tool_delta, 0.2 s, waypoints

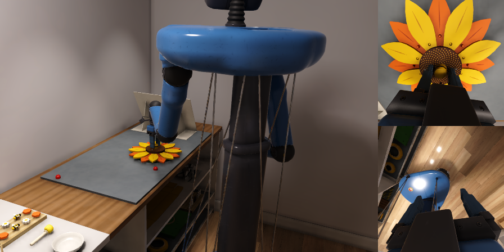R 294 759 1586, 0 100 0, 92 0 40, 94. L -169 708 1749, 0 100 0, -57 0 -82, 40. Base. Camera 1527, 1 32 95, 100 -4 0

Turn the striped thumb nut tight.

R500500500 L500500499500500447500 B500500500
